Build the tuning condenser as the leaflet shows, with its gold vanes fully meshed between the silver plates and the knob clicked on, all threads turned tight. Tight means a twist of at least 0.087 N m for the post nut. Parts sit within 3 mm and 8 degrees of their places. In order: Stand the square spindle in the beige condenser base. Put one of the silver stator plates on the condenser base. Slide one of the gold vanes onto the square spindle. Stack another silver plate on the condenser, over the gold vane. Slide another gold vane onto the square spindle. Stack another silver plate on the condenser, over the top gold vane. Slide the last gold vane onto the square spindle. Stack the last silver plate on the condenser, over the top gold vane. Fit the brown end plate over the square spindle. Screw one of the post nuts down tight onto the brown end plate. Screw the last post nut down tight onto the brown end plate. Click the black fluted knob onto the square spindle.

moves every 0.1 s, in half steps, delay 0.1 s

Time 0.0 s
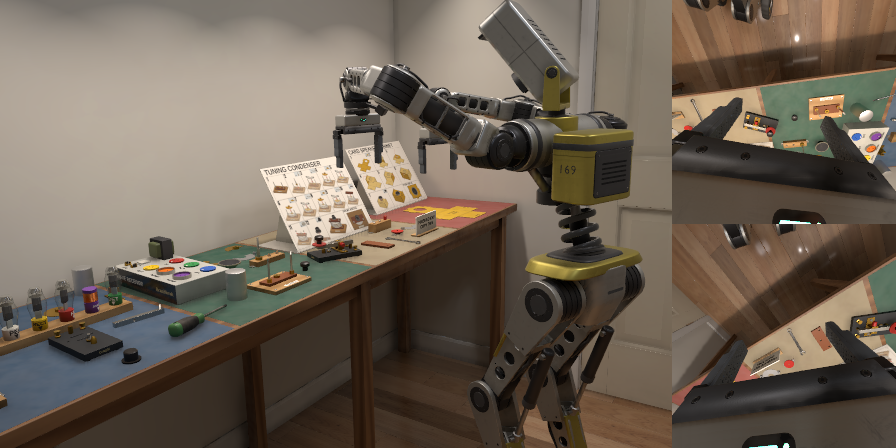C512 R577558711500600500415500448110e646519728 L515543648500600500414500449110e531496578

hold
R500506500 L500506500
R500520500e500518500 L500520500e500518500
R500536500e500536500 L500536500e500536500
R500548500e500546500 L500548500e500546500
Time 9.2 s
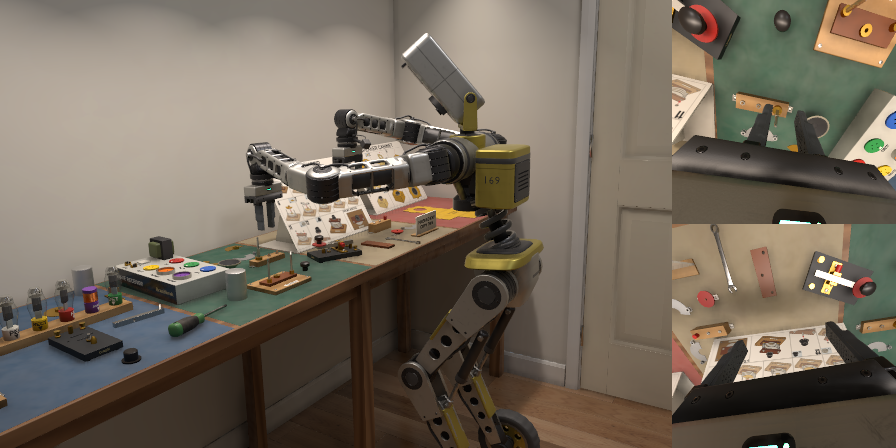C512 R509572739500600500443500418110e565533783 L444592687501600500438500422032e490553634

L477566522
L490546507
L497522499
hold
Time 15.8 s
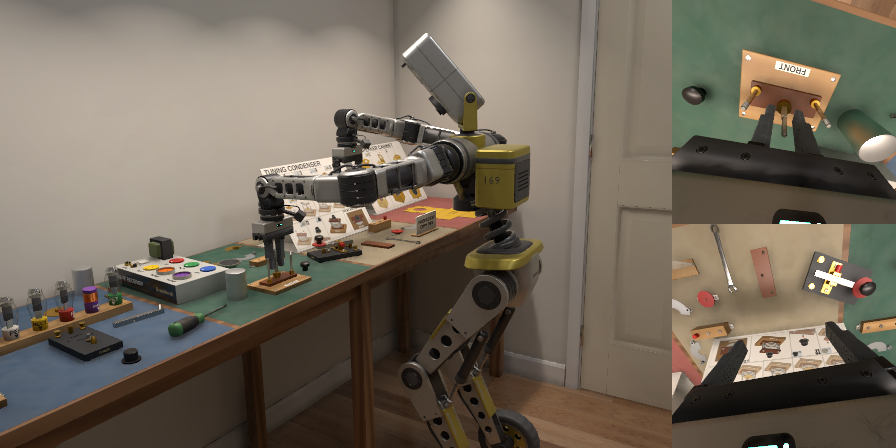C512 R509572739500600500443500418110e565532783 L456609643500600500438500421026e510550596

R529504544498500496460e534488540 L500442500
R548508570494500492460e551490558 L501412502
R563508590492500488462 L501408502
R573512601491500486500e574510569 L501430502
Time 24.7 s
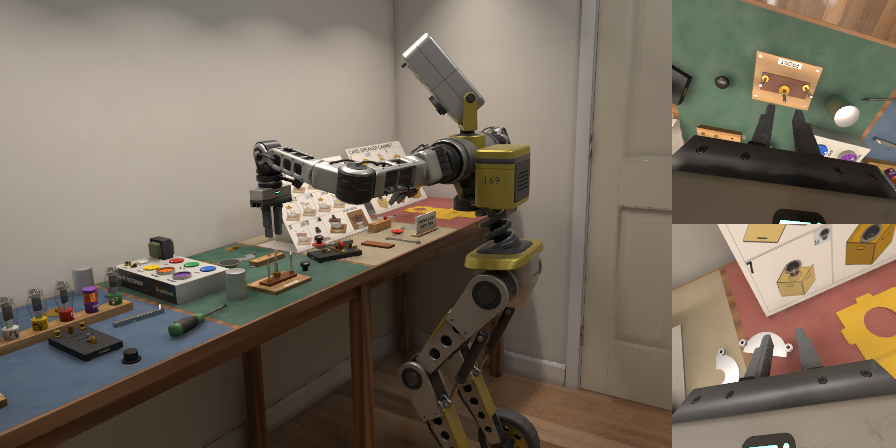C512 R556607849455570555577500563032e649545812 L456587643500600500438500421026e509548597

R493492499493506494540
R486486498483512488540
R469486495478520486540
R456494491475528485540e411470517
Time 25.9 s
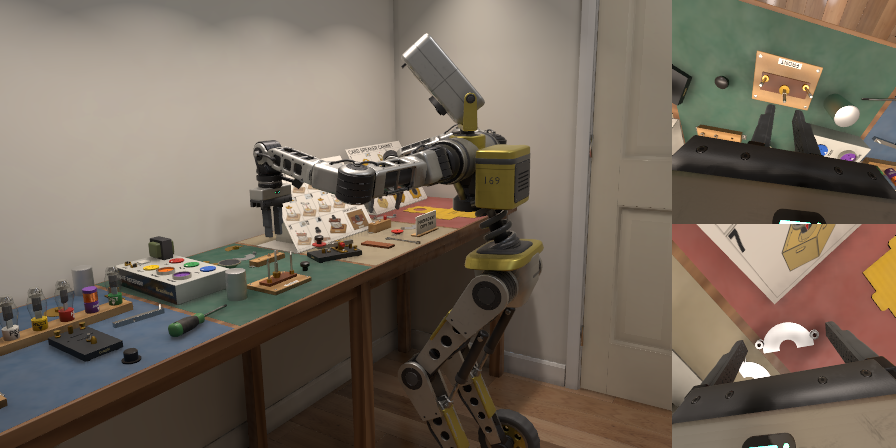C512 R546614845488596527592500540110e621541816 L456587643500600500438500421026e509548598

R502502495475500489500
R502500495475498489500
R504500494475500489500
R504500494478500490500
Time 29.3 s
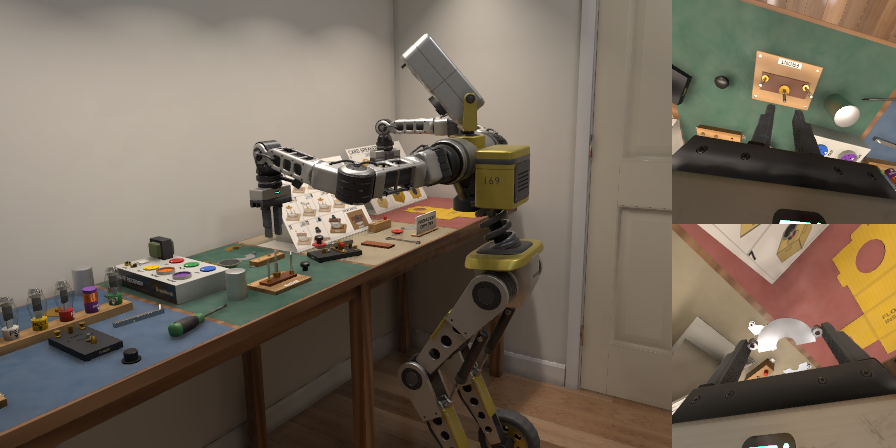C512 R549586842500600500592500539100e616532814 L456587643500600500438500421026e509548598

R555500477
R536500483
R516500492
hold
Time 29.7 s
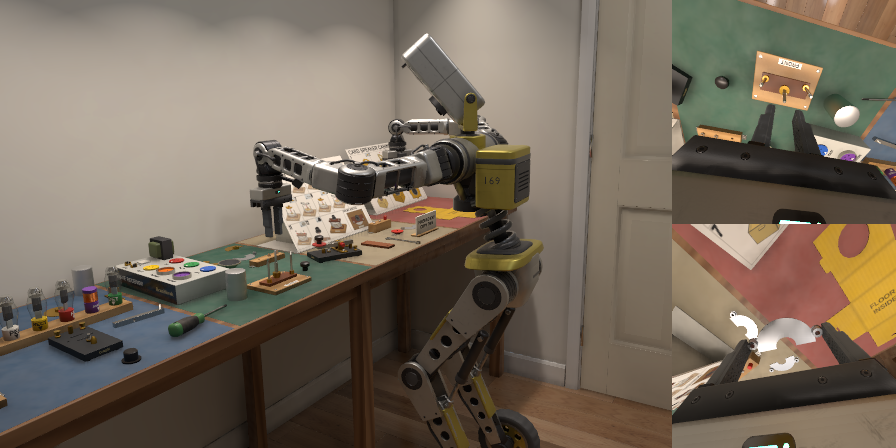C512 R560586838500600500592500539100e629533815 L456587643500600500438500421026e509548598

hold
R500500500
hold
B495500506
B486500517
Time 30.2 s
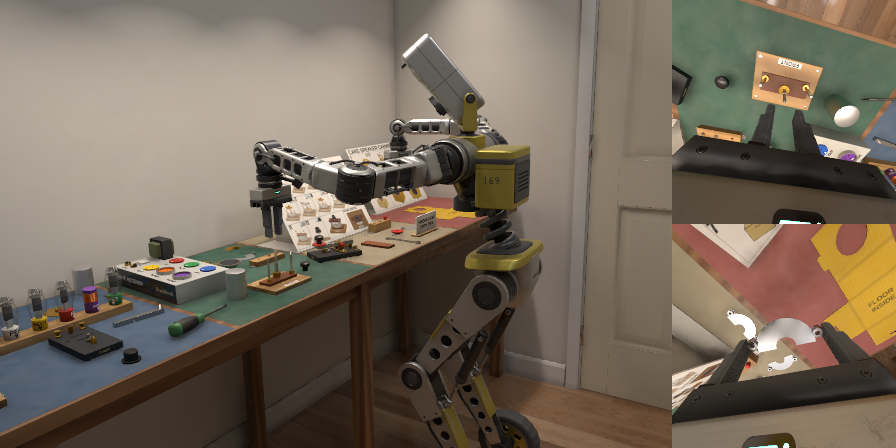C512 R561586837500600500592500539100e630533815 L456587643500600500438500421026e509548598

B475499530
R501498497 L502498495 B466499542
R499498498 B457498553
L501500497 B450497562
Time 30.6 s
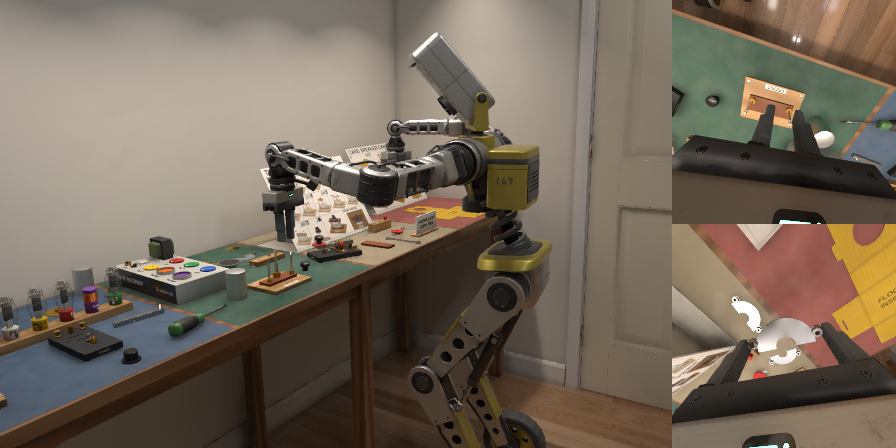C512 R557586829500600500589500546100e627533812 L468587626500600500445500417026e525548585

R499498498 L503500497500498500500 B445497568
B441496573
B438496577
B437495578
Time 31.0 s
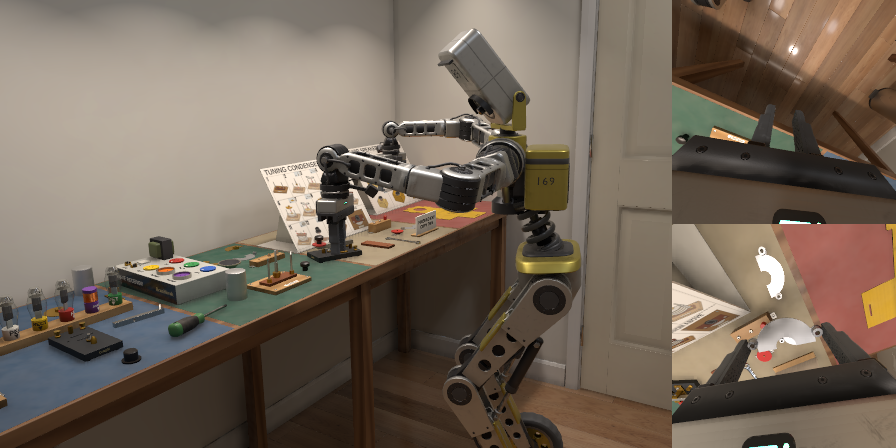C512 R550586805500600500578500563100e622533802 L504587588501600500463500407026e568548560

B439495577
B441496574
B445496568
B451497561
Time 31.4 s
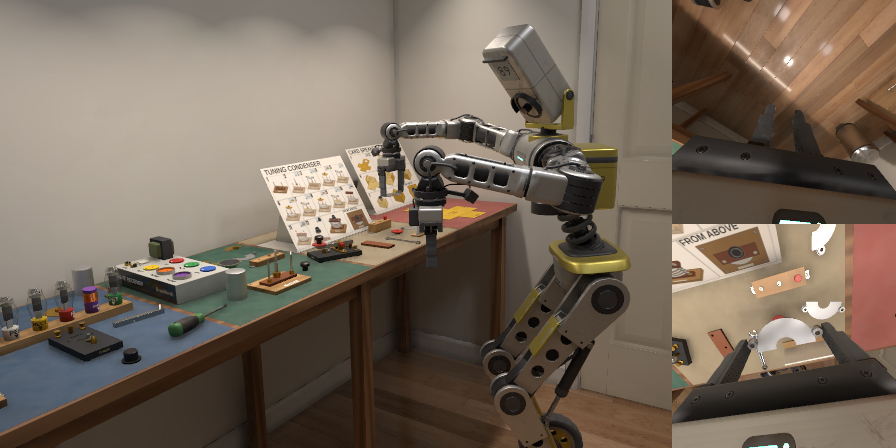C512 R549586777500600500562500579100e619533791 L553587556500600500486500401026e622548543

B459498552
L496500502 B467499542
L496500502 B476499531
R501502502 B486499518
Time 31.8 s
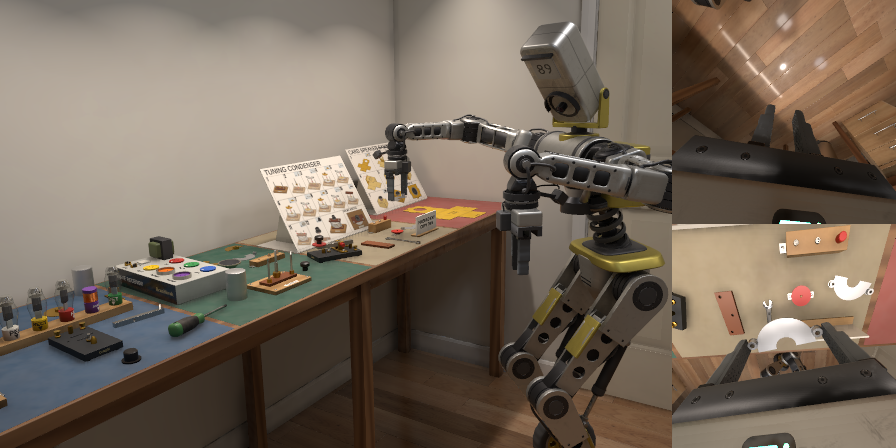C512 R551586758500600500548500588100e619533783 L591587540500600500502500400026e661548538

L496500502 B496500507
R499502503 L495502503500502500500 B505500504
B514501509
B523501515
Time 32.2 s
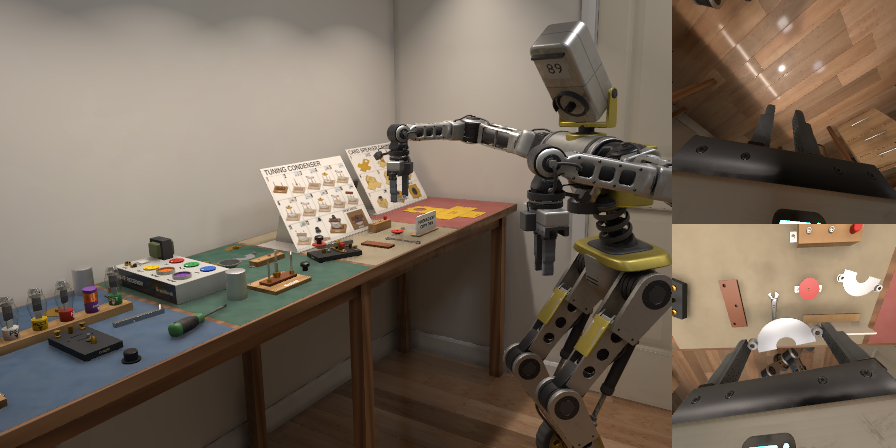C512 R551586754500600500545500589100e618534782 L598587538500600500505500400026e668548538

B532501521
L499502498 B540501527
B547501532
R497500499 L501502497 B553501536
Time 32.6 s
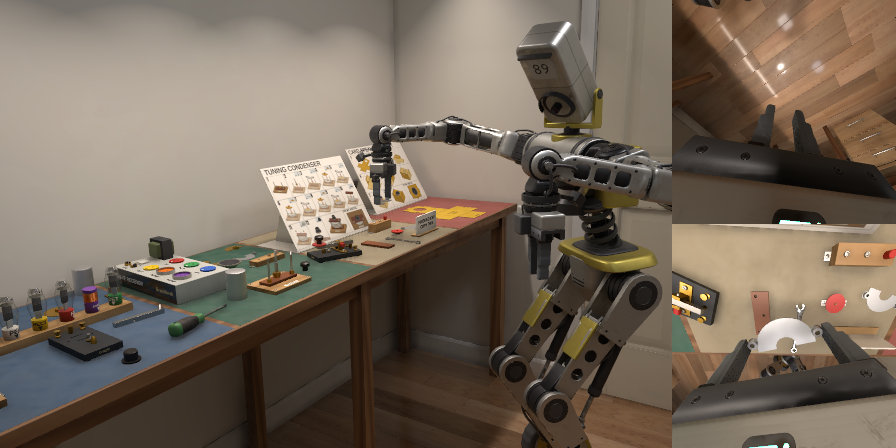C512 R534586744500600500539500592100e599534776 L594587531500600500510500401026e663548536

B558502539
L500500500 B563503542
B566503545
R499500498 B569503547
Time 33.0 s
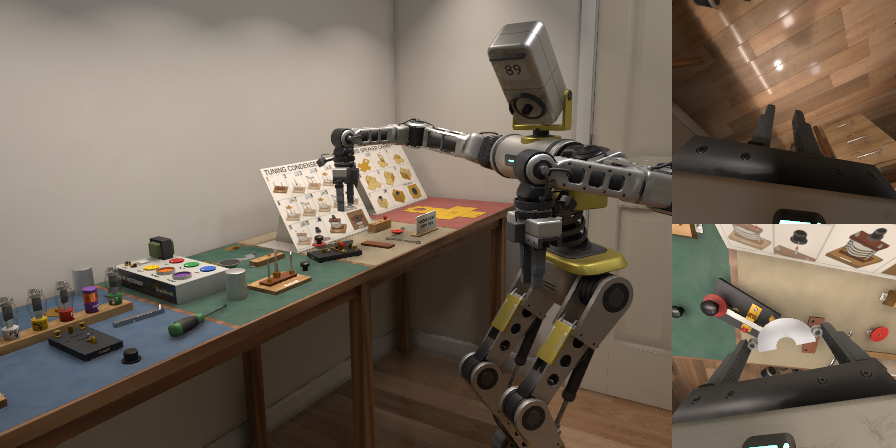C512 R502586723500600500529500596100e562533761 L586587518500600500522500402026e655548531

B570503548
B571503548
B569503547
B567503545
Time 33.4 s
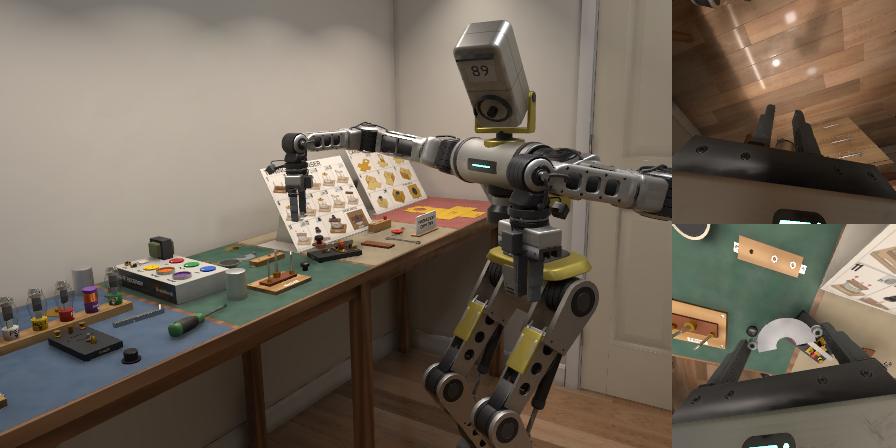C512 R466586691500600500515500599100e520533738 L579587501500600500536500407026e645548523

B564503543
B560502540
B555502537
B548501533
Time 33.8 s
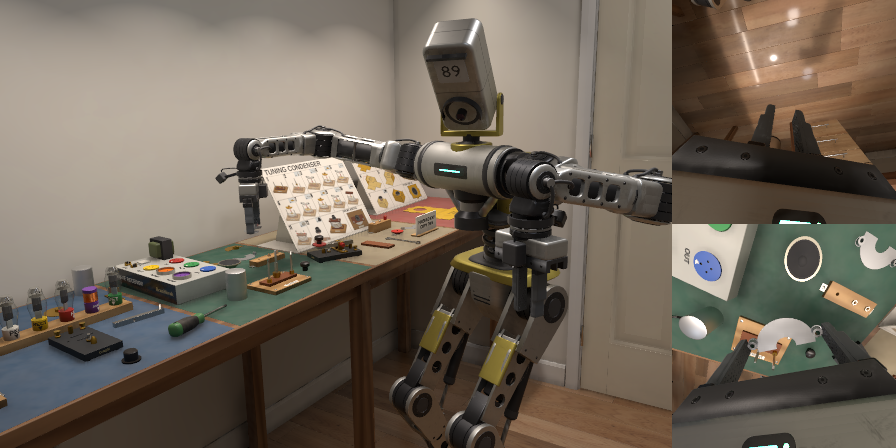C512 R437586658500600500502500600100e485533712 L574587484500600500547500412026e637548515

B541501528
B534501523
B526501517
R502500504 L498500501 B517500512
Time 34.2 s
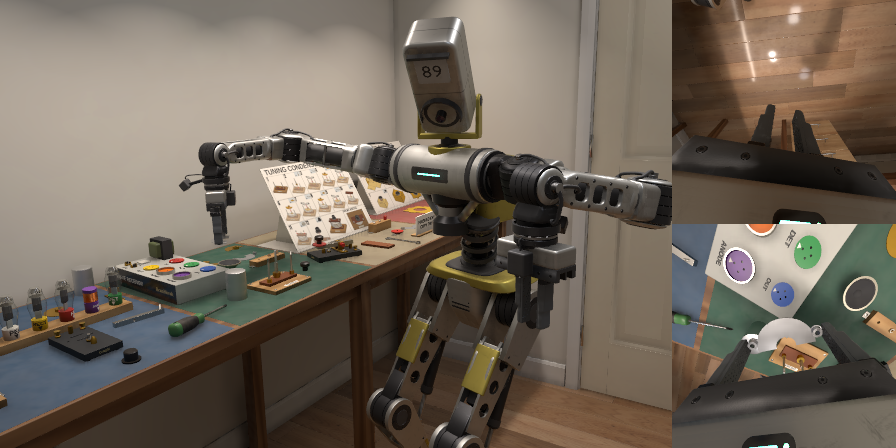C512 R421586634500600500493500600100e464533692 L572587472500600500555500416026e632548509

B508500506
hold
hold
hold
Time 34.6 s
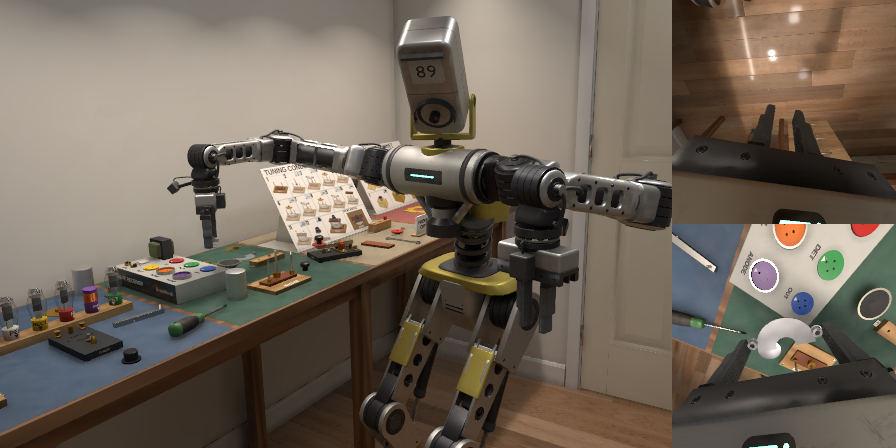C512 R417586628500600500491500600100e459534687 L572587469500600500557500418026e631548507

hold
R508500503500488500500
R518500505500470500500
R533502509500444500500
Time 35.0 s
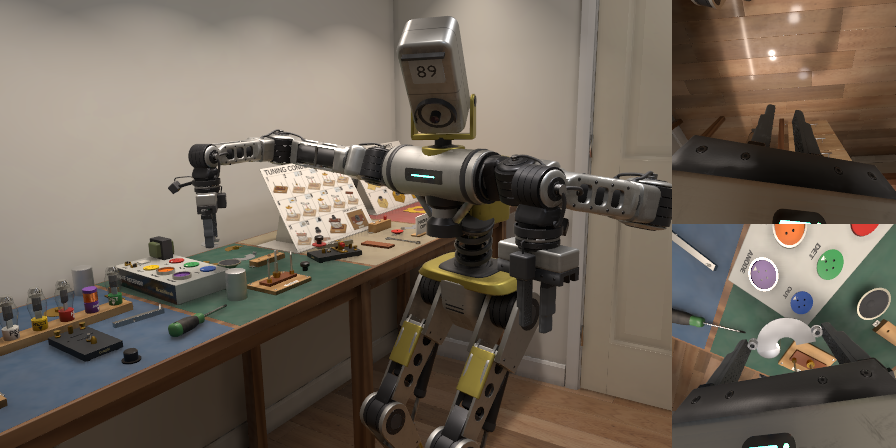C512 R418586628500600500487500599100e459534687 L572587470500600500557500418026e631548507

R546504514500422500500
R556504516498408501500
R559502517498402501500
R559504519498400501500
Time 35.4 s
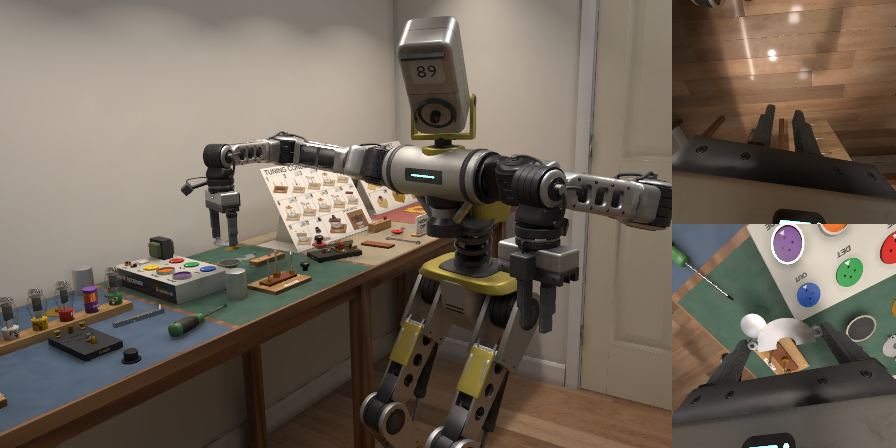C512 R427587631499600499439500579100e462536694 L572587470500600500557500418026e631548507

R561504518500400500500
R560504516499400498500e522506534
R560502516499400498500
R560502516497400499500
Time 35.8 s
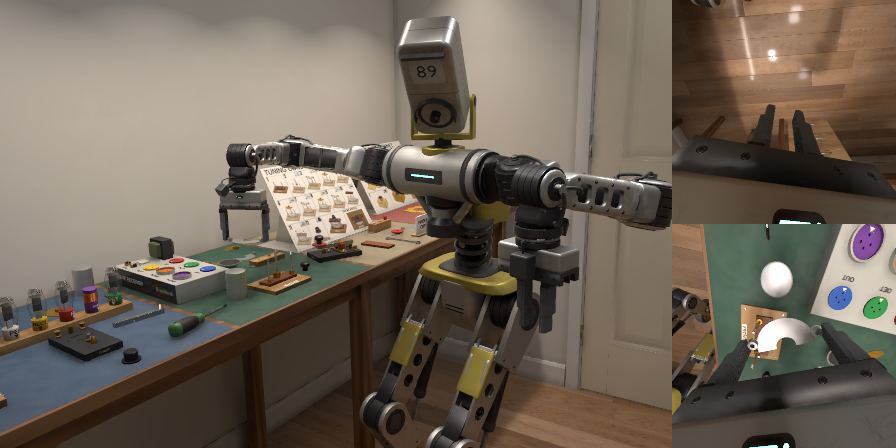C512 R440588635499600498401500516100e467539703 L572587470500600500557500418026e631549507

R559504519497400499500
R557504518499406498500
R551506514499416498500
R537522509499438498500
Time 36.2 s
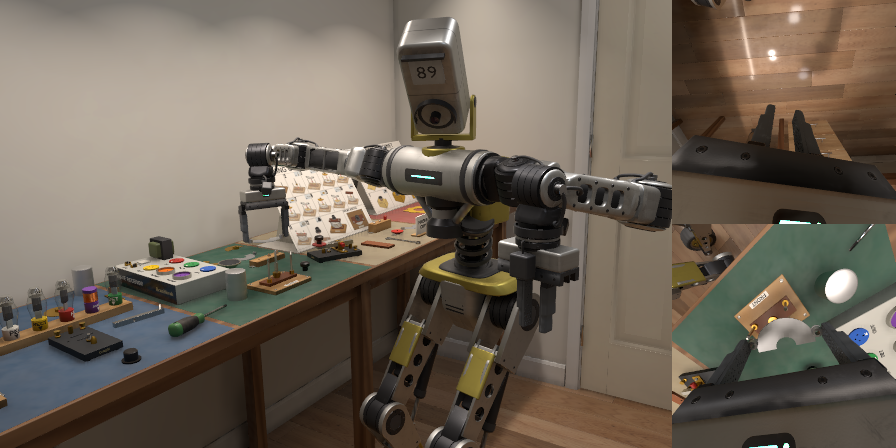C512 R453588639501600496415499447100e472542709 L572587470500600500557500418026e631549507

R525540506501460497500
R512540503501480497500
R503530503500494500500
R500516500
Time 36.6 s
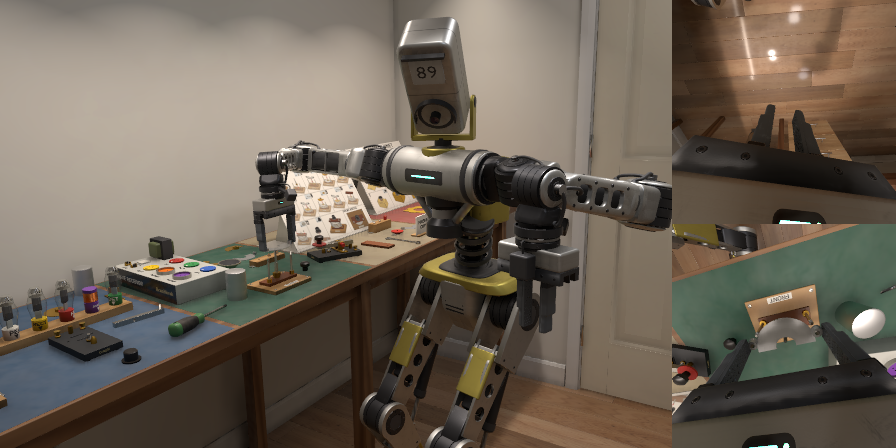C512 R459595640504600497438501422100e473544711 L572587469500600500557500418026e631549507

hold
R500500500
hold
R500500500
R500504500
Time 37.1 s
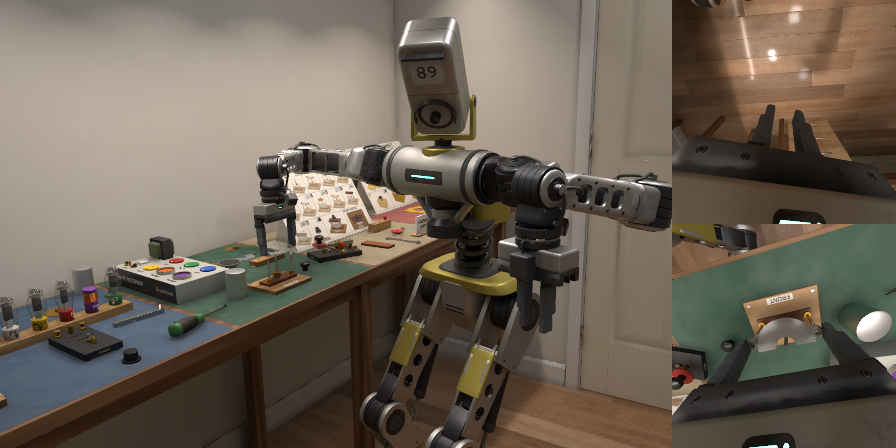C512 R459597640504600497438500422100e474545712 L572587470500600500557500418026e631549507

R498508501
R498512501
R500512500
hold
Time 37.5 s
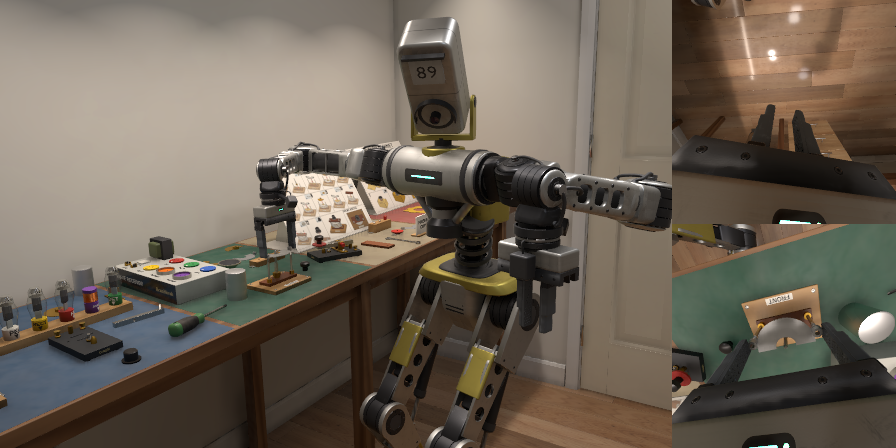C512 R459599640504600497438500422100e474545712 L572587470500600500557500418026e631549507

hold
R500490500
R500478500
R500484500
R500500500
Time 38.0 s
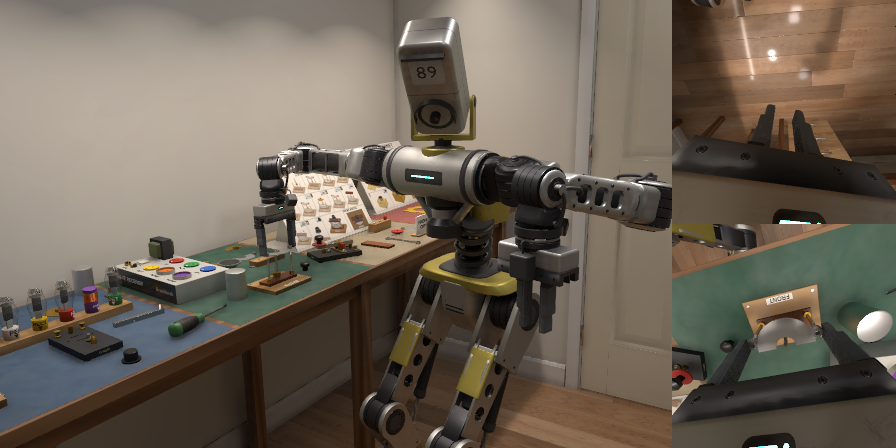C512 R459597640504600497438500422100e474545712 L572587469500600500557500418026e631549507

R500506500
hold
hold
R500506500500498500500
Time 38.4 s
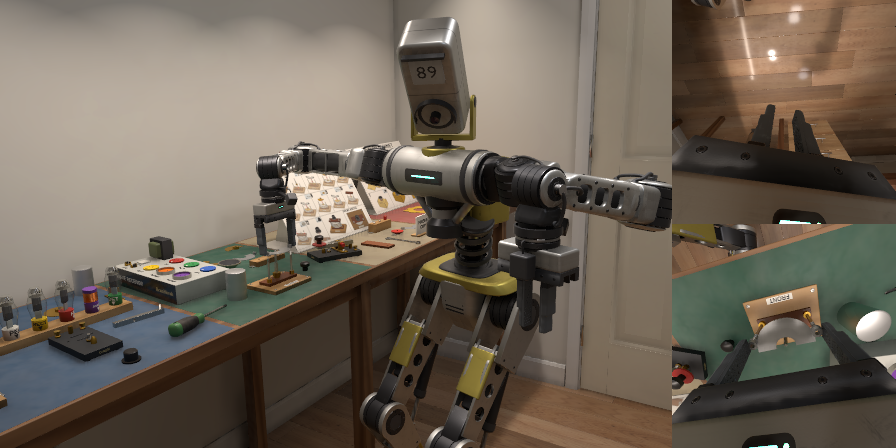C512 R459597640504600497438500422100e474545712 L572587469500600500557500418026e631549507

R503512501
R503512501
R500510500
R500506500
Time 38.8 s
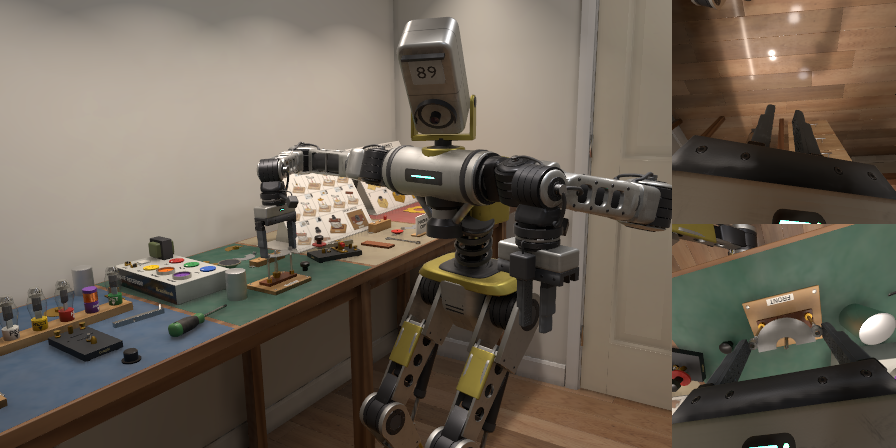C512 R459599640504600497438500421100e474545712 L572587470500600500557500418026e631549507

R500506500
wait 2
R500490500
R500478500
R500484500
R500502500
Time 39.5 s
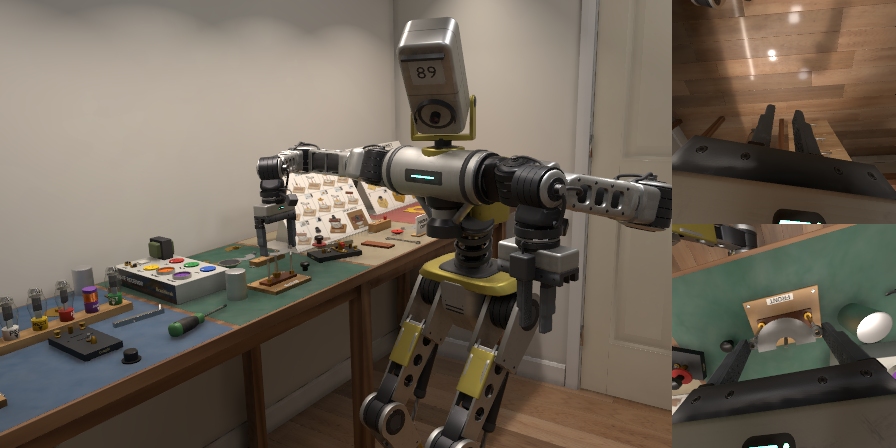C512 R459597640503600497438500421100e474545712 L572587470500600500557500418026e631549507

hold
hold
hold
R500506500
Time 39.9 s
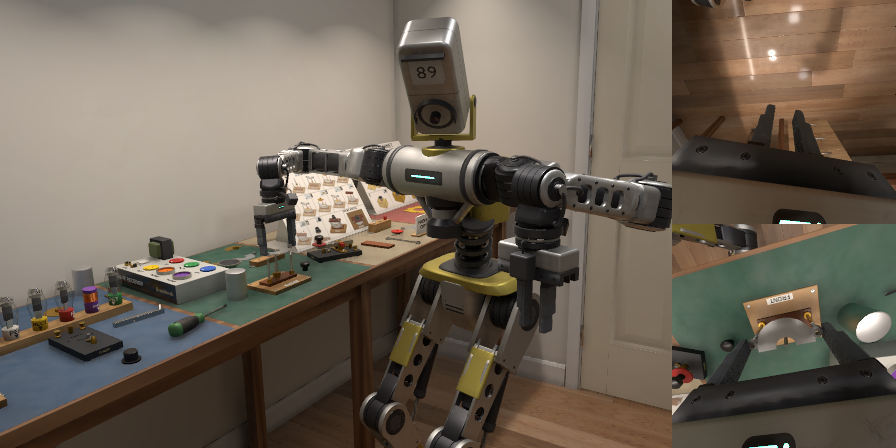C512 R459597640504600497438500421100e474545712 L572587469500600500557500418026e631549507

R500510500
R501512502500502500500
R500510500
R500506500
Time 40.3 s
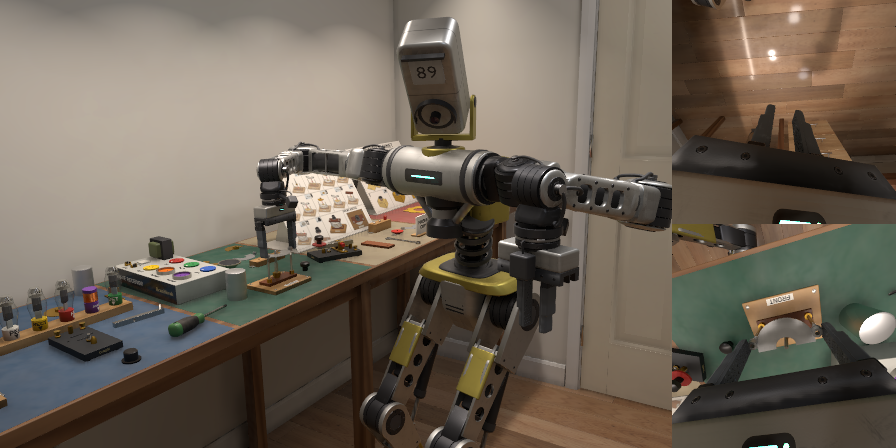C512 R459599640504600497438500422100e474545712 L572587469500600500557500418026e631549507

R500506500
hold
hold
R500490500
R500478500
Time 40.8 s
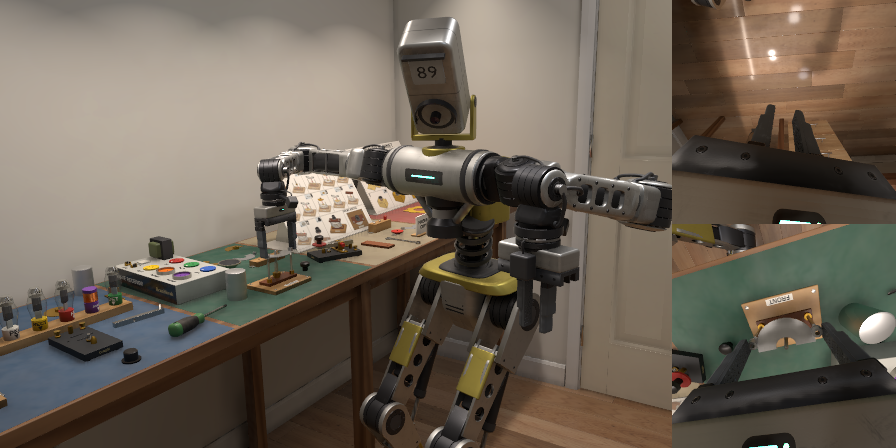C512 R459599640503600497438499422100e474545712 L572587470500600500557500418026e631549507

R500484500
R500500500
R500506500
R500504500
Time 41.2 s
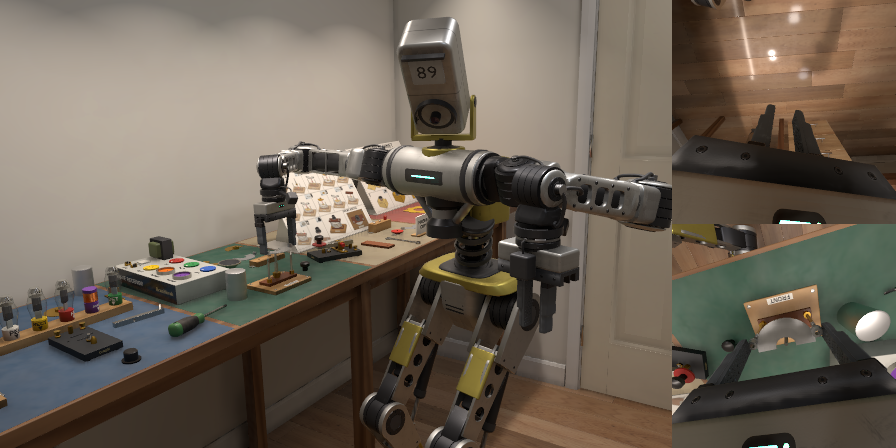C512 R459597640504600497438500422100e474545712 L572587469500600500557500418026e631549507

hold
hold
R500504500
R500508500500498500500
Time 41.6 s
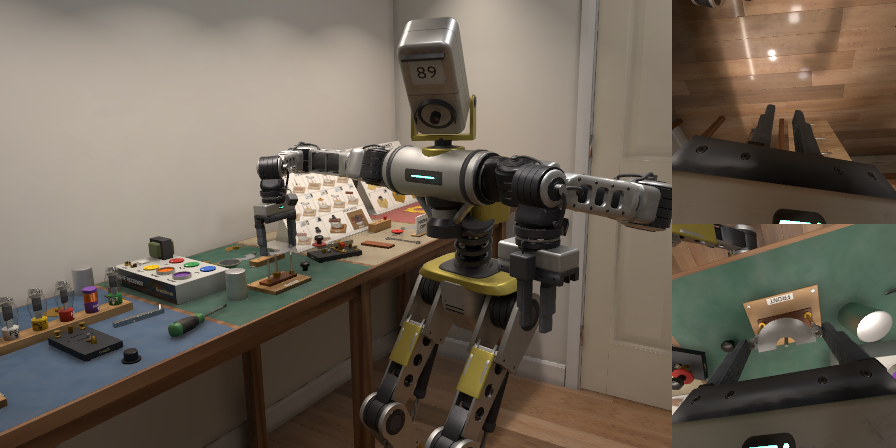C512 R459597640504600497438500422100e474545712 L572587469500600500557500418026e631549507

R500510500
R500510500
R500508500
hold
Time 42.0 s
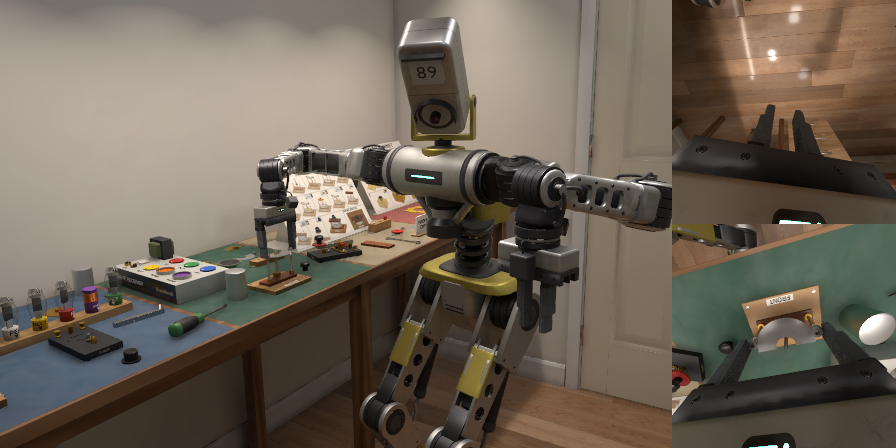C512 R459599640503600497439500421100e474545712 L572587470500600500557500418026e631549507

hold
R500490500
R500478500
R500484500
R500500500
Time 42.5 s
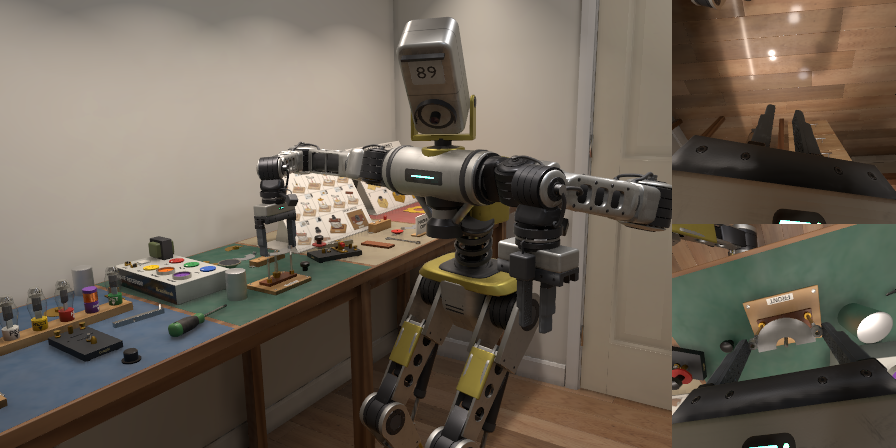C512 R459597640504600497439500421100e474545712 L572587470500600500557500418026e631549507

hold
hold
hold
R502508499
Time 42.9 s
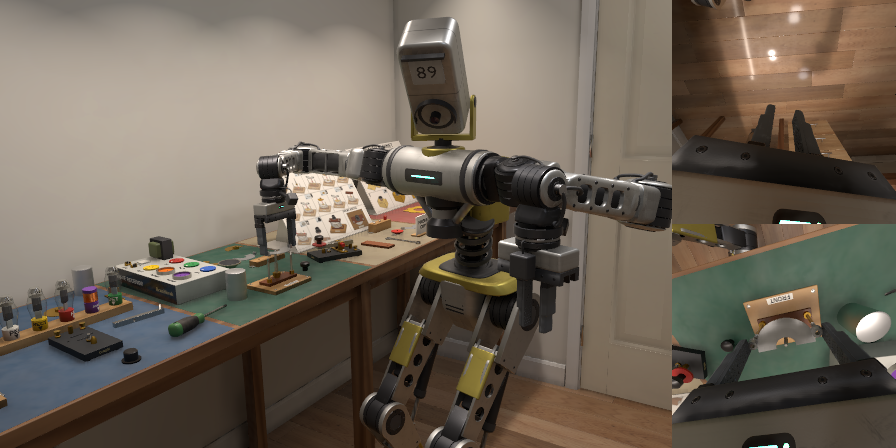C512 R459597640504600497438500421100e474545712 L572587469500600500557500418026e631549507

R502514499
R501514497
R501512497
hold
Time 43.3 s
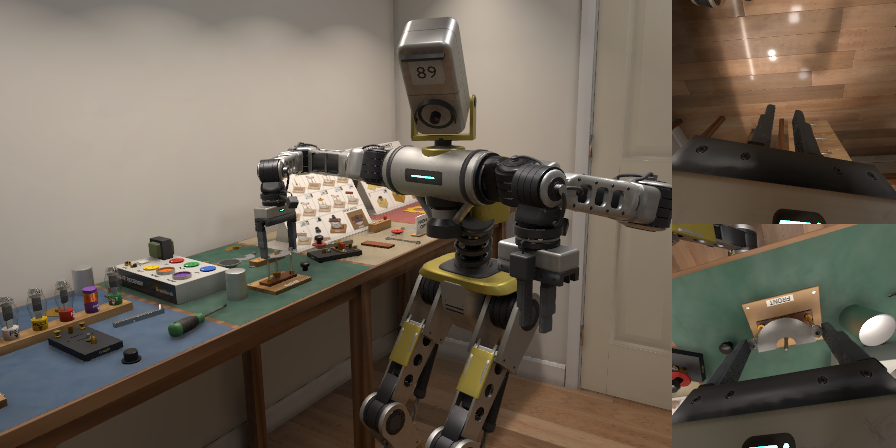C512 R459599640504600497438500421100e474545712 L572587470500600500557500418026e631549507

hold
hold
R498504501
R497510503
R497514503
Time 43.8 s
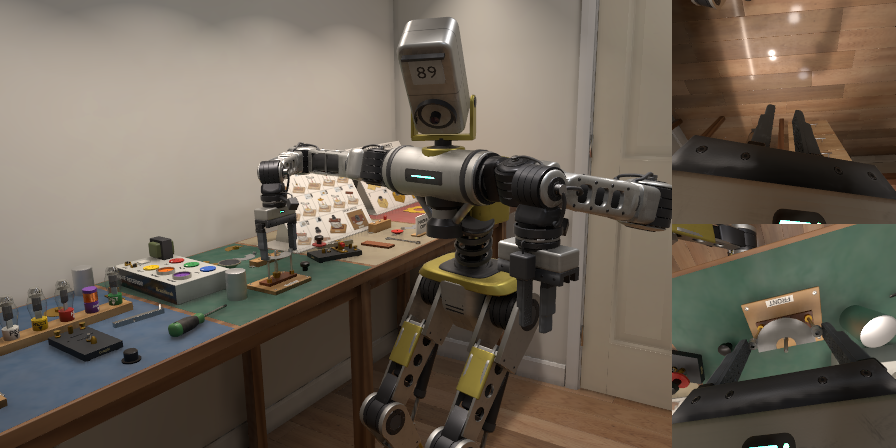C512 R459600640504600497439500421100e474545712 L572587469500600500557500418026e631549507

R498516501
hold
hold
hold
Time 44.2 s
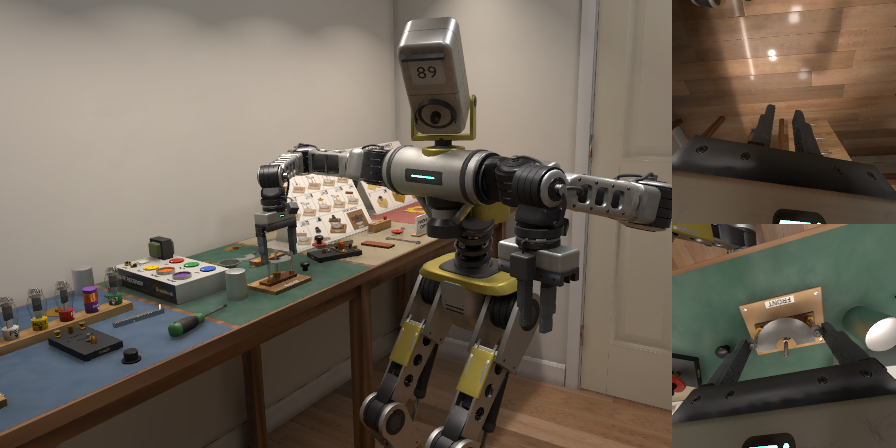C512 R459603640504600497438500421100e474546712 L572587469500600500557500418026e631549507

R498520501501502502500e501496497
R500538500502502504500e497498495
R500544500503500503500e494500492
R500540500503500503500e494502492
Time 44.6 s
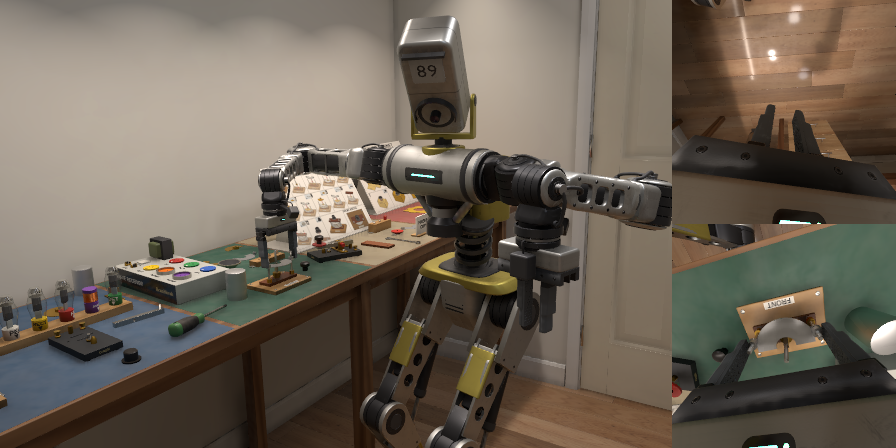C512 R459607640503600498438500422100e473545711 L572587469500600500557500418026e631548507

R500528500502500504500e495502494
R502514499502500504500e496500495
hold
R500502500
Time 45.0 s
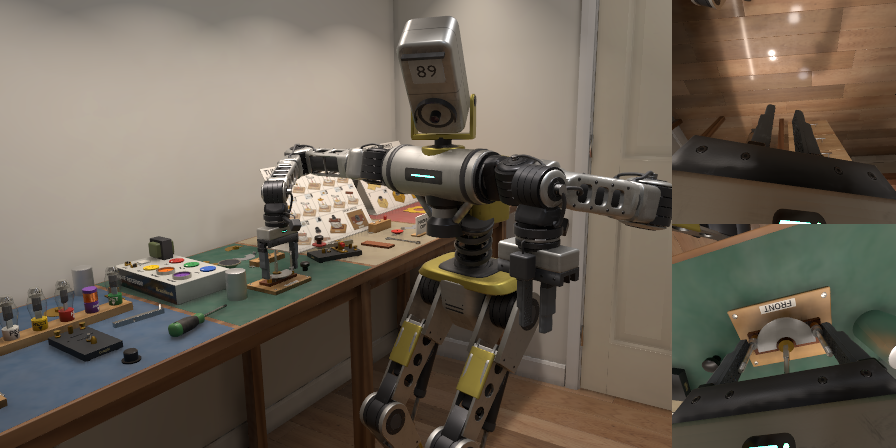C512 R459613640500600500438500422100e472546710 L572587470500600500557500418026e631548507

hold
hold
R500502500500500500510
hold
hold
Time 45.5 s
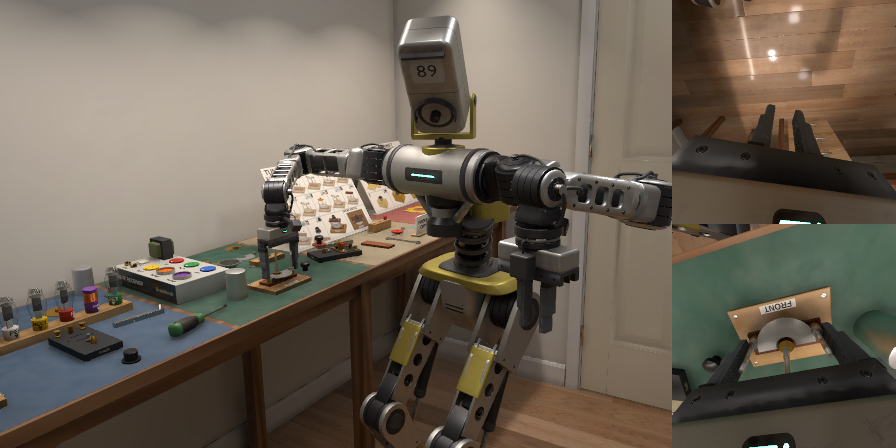C512 R459613640500600500438500422110e472546710 L572587470500600500557500418026e631548507

hold
R500490500
R500474500
R500448500
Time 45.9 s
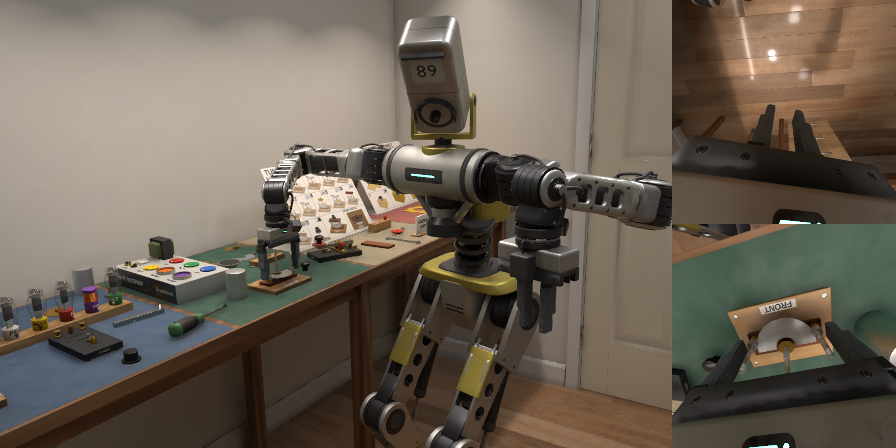C512 R459612640500600500438500422110e472545710 L572587469500600500557500418026e631548507

R500418500
R494408505
R483418516
R463444535
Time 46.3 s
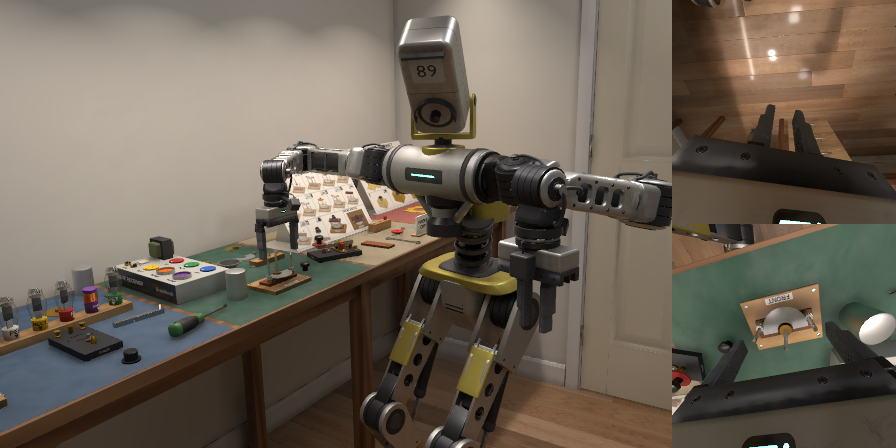C512 R459597640500600500438500422110e473544711 L572587469500600500557500418026e631548507

R442474555500498500500
R423494573500498500460
R412500587502498499460
R406502592502498499460
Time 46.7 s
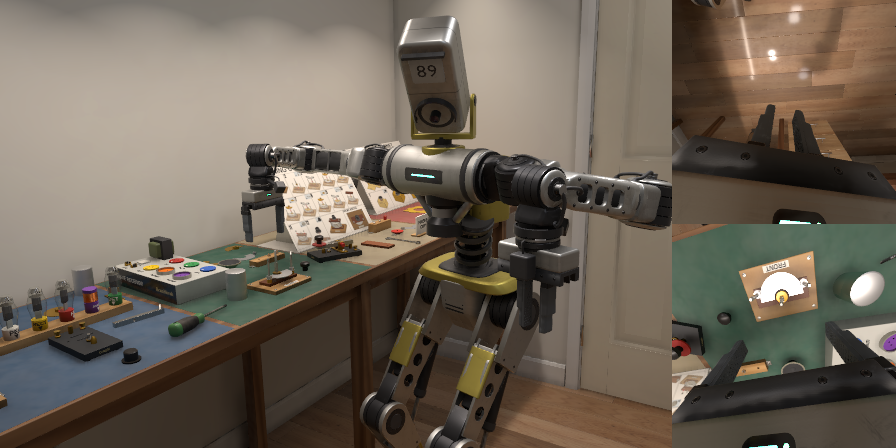C512 R447589651500600499439499421101e478545716 L572587470500600500557500418026e631548507

R404502593501498502471
R404502593501498502500
R404500593
R403502591501498502500
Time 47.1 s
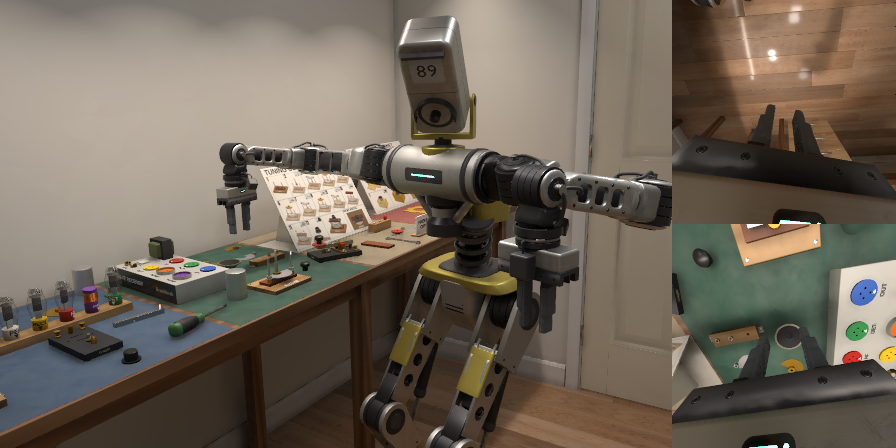C512 R427590671501600499440500420042e480546718 L572587470500600500557500418026e631548507

R403504591501496502500
R408518587
R413546580e458484456 Le502500499
R432574562503498501500e461490454
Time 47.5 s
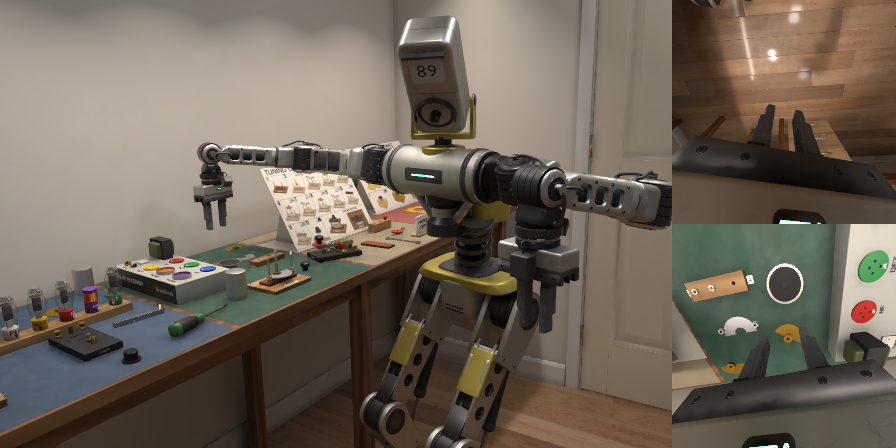C512 R407591690501600499441500419042e475545713 L572587470500600500557500418026e631548507

R458596537e470504463
R480594518
R492568506
R497538499
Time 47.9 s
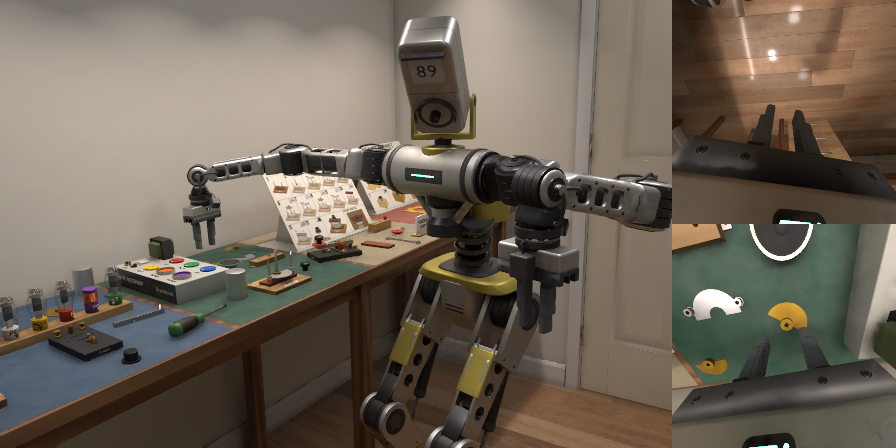C512 R397609700501600500442500419042e468545705 L572587469500600500557500418026e631549507

R499516498
hold
hold
R498510496
